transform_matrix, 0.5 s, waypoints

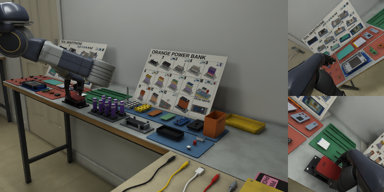R 374 -92 45, 0 0 -100, 100 0 0, 26, tips 15 19 124, 15 76 125, 6 44 68, -10 40 60, -21 40 55. L 268 393 236, 0 0 -100, -100 0 0, 96, tips 15 12 123, 21 -106 124, 4 -106 125, -13 -107 122, -28 -104 102. Base. Camera -256 -1059 385, 74 61 -29, 64 -76 3
right matrix: -0.001 1.000 -0.003 0.374 1.000 0.001 0.002 -0.092 0.002 -0.003 -1.000 0.045; gripper: 0.026; thumb: 0.015 0.019 0.124; index: 0.015 0.076 0.125; middle: 0.006 0.044 0.068; ring: -0.010 0.040 0.060; little: -0.021 0.040 0.055
left matrix: 0.000 -1.000 -0.002 0.268 -1.000 0.000 -0.002 0.393 0.002 0.002 -1.000 0.236; gripper: 0.096; thumb: 0.015 0.012 0.123; index: 0.021 -0.106 0.124; middle: 0.004 -0.106 0.125; ring: -0.013 -0.107 0.122; little: -0.028 -0.104 0.102
base: 0.000 0.000 0.000

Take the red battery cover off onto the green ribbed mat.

right matrix: -0.001 1.000 -0.003 0.429 1.000 0.001 0.003 -0.104 0.003 -0.003 -1.000 0.068; gripper: 0.012; thumb: 0.016 0.037 0.121; index: 0.017 0.056 0.121; middle: 0.006 0.044 0.064; ring: -0.010 0.041 0.058; little: -0.021 0.041 0.052
left matrix: -0.001 -1.000 -0.001 0.268 -1.000 0.001 -0.001 0.393 0.001 0.001 -1.000 0.236
